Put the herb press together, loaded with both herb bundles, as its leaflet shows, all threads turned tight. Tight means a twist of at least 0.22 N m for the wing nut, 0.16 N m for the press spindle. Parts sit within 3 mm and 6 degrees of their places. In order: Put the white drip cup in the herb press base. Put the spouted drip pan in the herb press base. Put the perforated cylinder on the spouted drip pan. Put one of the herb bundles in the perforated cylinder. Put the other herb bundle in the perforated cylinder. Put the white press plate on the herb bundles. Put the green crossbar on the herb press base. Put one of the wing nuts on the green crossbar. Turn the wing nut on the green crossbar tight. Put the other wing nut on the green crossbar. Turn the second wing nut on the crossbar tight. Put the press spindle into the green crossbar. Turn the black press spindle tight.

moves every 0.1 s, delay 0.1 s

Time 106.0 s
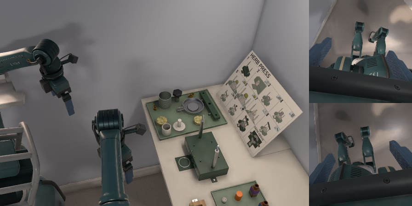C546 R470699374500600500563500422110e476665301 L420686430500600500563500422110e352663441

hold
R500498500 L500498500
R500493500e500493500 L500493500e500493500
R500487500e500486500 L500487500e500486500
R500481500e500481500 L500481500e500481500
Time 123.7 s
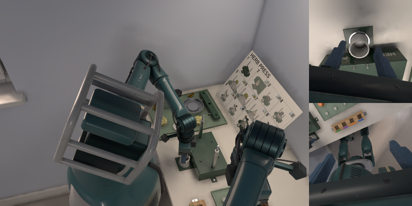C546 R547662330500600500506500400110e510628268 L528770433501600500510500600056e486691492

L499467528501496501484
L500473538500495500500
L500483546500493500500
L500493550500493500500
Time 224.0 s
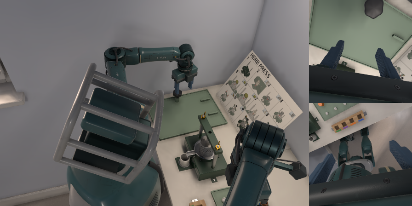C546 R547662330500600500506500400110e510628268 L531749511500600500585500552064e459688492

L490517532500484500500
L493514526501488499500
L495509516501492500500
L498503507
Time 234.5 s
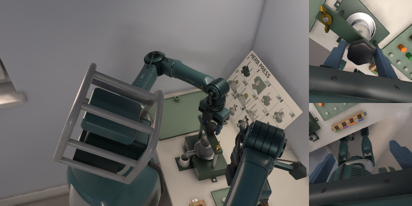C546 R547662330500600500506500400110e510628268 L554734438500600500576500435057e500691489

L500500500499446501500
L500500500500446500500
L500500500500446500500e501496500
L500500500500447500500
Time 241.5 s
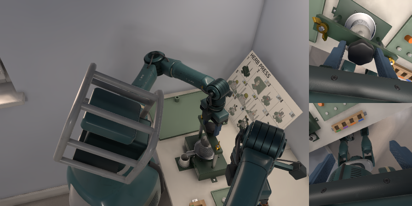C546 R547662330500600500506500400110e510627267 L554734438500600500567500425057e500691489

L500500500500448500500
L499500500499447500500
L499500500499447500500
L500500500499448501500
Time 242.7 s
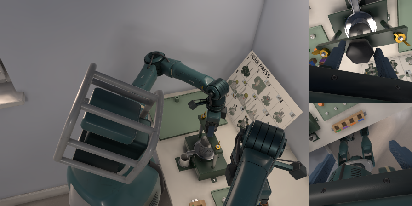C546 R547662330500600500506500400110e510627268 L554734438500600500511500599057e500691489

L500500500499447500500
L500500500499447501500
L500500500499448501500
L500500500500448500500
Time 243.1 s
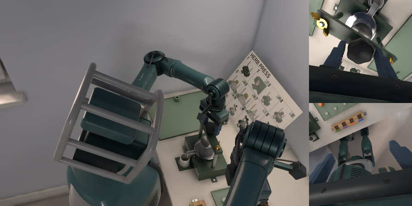C546 R547662330500600499506499400110e510627267 L554734438500600500436500577057e499691489

L500500500500447500500
Re500501500 L500500500500448501500e500497500
L500500500499456501500
L500500499499466500500
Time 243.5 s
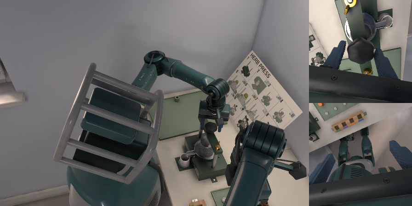C546 R547662330500600500506500400110e510628267 L554734438500600500400500504057e500690489

L500500500500481500500
L500500500500494500500
L500500500500499500500
L500500500500500500479
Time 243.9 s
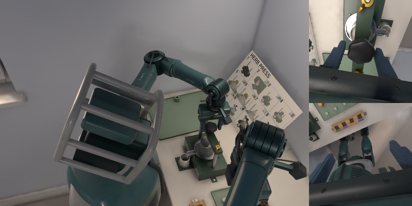C546 R547662330500600500506500400110e510628267 L554734438500600500401500486057e500690489

hold
hold
hold
hold
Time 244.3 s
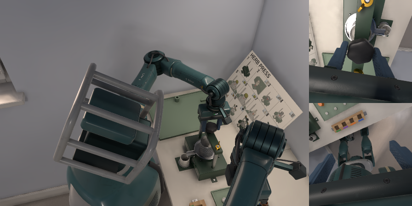C546 R547662330500600500506500400110e510628268 L554734438500600500401500486049e500690489

hold
L501500500500514500500
L501500500500529500500
L501500500501541499500
L500500500501549499500
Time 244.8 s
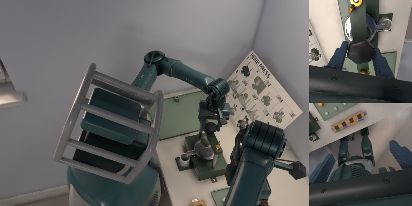C546 R547662330500600500506500400110e510628268 L554734438500600500403500524049e500691489

L500500500500552499500
L500500500500552500500e500498501
L500500500500552499500
L500500500500553499500
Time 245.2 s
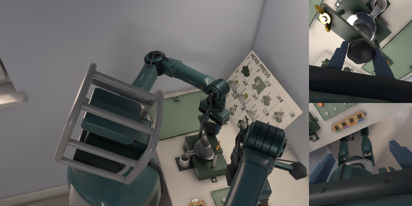C546 R547662330500600500506500400110e510628267 L554734438500600500441500581049e500691489

L500500500501553499500
L500500501501552500500
L500500501501552500500
L500500501501553500500e499499501
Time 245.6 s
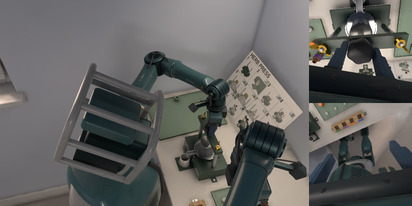C546 R547662330500600500506500400110e510628268 L554735438500600500516500599049e500691489

L500500501501553499500
L500500501501553499500
L500500501501553499500
L500500502502552499500
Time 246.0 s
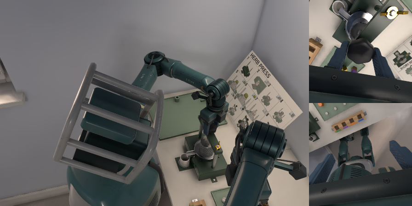C546 R547662330500600500506500400110e510627267 L554735438500600499582501557049e500691489

L500500502502552499500e500497501
L500500502501553499500
L501500502501553498500
L501500502501552498500
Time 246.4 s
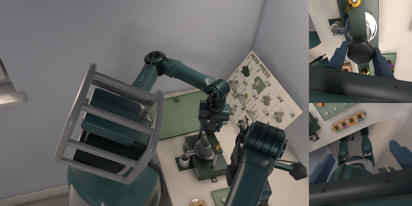C546 R547662330500600500506500400110e510628268 L553735438499600500596501470049e500691489

L501500502500552498500
L501500502500552499500
L501500501500552499500
L501500501500553499500e499497501
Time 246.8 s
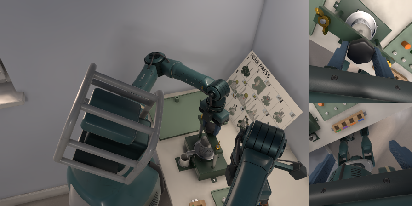C546 R547662330500600500506500400110e510628268 L553735438499600500555501416049e500692489

L501500501500553499500
L501500501500551499500
L501500501500544499500
L501500501500534499510
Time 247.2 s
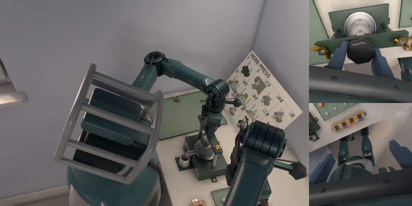C546 R547662330500600500506500400110e510628268 L553735438500600500480500402049e500692489

L501500501500520499508
hold
hold
hold
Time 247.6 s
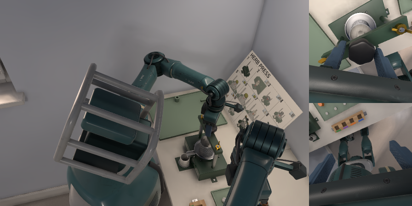C546 R547662330500600500506500400110e510628268 L554735438500600500457500410057e499692489

hold
L500500500500486500500
L500500500500471500500
L500500500500459501500
L500500500499451501500
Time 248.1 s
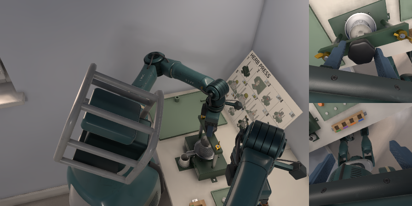C546 R547662330500600500506500400110e510628268 L554735438500600500485500401057e500692489

L500500500499447500500e500496500
L500500500500447500500
L500500500500447500500
L500500499499447500500
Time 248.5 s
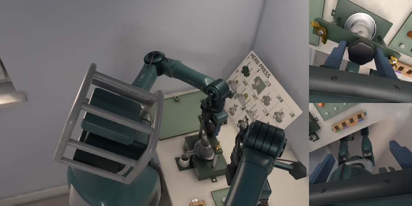C546 R547662330500600500506500400110e510628268 L554735438500600500560500420057e500691489

L500500500499447500500
L500500500499447500500
L500500500500447501500
L500500500500447501500
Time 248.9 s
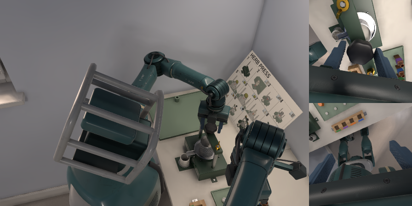C546 R547662330500600500506500400110e510628268 L554735438500600500598500478057e500692489

L500500500499447500500e500496500
L500500500499447500500
L500500500500447500500
L500500500500447500500
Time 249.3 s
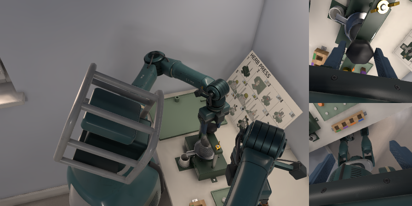C546 R547662330500600500506500400110e510628268 L554735438500600500583500555057e500691489

L500500500499447500500
L500500500499447500500
L500500500500447500500
L500500500500447501500e502496500
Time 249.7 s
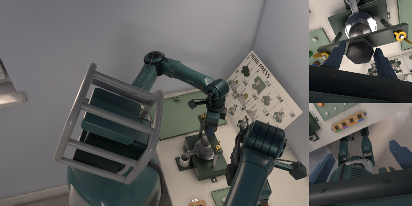C546 R547662330500600500506500400110e510628268 L554735438500600500518500598057e499691489

L500500500499447501500
L500500500499447500500
L500500500500447500500
L500500500500447500500
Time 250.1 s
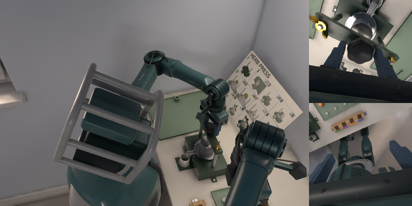C546 R547662330500600500506500400110e510628267 L554735438500600500441500581057e499691489

L500500500500447500500
L500500500499448500500
L500500500499455500500
L500500500500465501500
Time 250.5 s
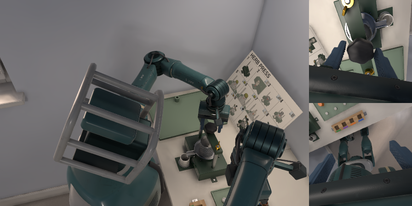C546 R547662330500600500506500400110e510628267 L554735438501600500401501514057e499691489

L500500500500481501500
L500500500500494500500
L500500500
L500500500500500500479
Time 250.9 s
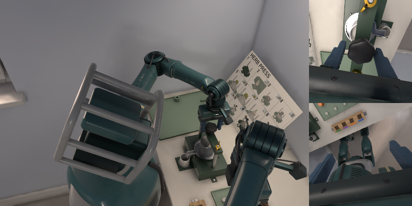C546 R547662330500600500506500400110e510628267 L554735438500600500402500481057e500691489

hold
hold
hold
hold
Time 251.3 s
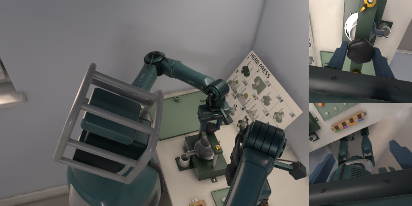C546 R547662330500600500506500400110e510628267 L553735438500600500402500481048e500691489

hold
L501500500500514500500e500496501
L501500500500530500500
L501500500500541499500
L501500500500549499500
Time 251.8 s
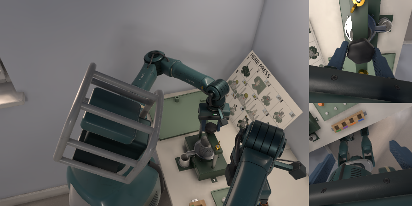C546 R547662330500600500506500400110e510627267 L554735438500600500402500519048e499691489

L500500500501553499500
L500500500501553499500
L500500500500553499500
L500500500500553500500
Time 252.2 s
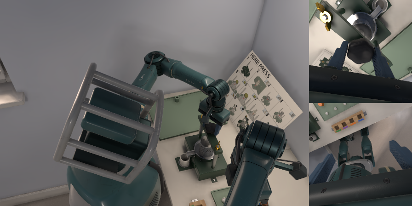C546 R547662330500600500506500400110e510627267 L554735438500600500438500578048e500691489

L500500500500553500500e500497501
L500500500500553499500
L500500501501553499500
L500500501501553500500
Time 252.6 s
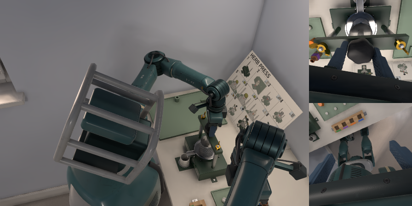C546 R547662330500600500506500400110e510628267 L554735438500600500513500599048e500691489

L500500501501553500500
L500500501501554499500
L500500501501554499500
L500500502501553499500e500497500
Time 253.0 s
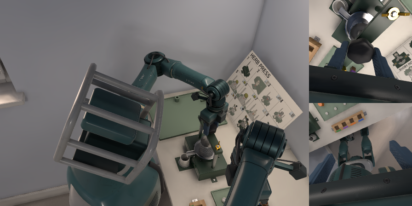C546 R547662330500600500506500400110e510628268 L554735438500600499581501559048e500692489

L500500502501553499500
L500500502501553499500
L501500502501553498500
L501500502501553498500
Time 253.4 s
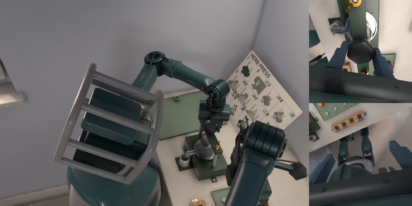C546 R547662330500600500506500400110e510627267 L553735438499600499596501472049e500692489

L501500502501553498500
L501500502501553498500
L501500502500553498500e499498500
L501500501500553499500
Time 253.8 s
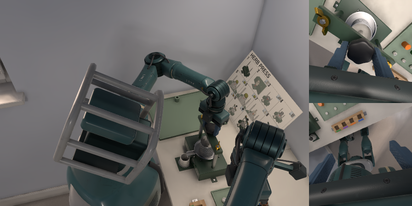C546 R547662330500600500506500400110e510628267 L553735438499600500555501416048e500692489

L501500501500553499500
L501500501500552499500
L501500501500545499500
L501500501500535499510
